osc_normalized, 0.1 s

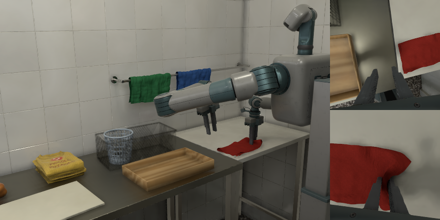R 519 -206 13, 0 3 -100, 8 -100 -3, 18. L 495 154 163, 2 -21 -98, 7 -98 21, 37. Base. Camera -841 1286 710, 83 -51 -24, -53 -85 -2

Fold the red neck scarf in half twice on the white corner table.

[-0.001, 0.006, 0.000, 0.002, 0.001, 0.006, 0.82, 0.000, 0.000, 0.000, 0.000, 0.000, 0.000, 0.43, 0.000, 0.000, 0.000]
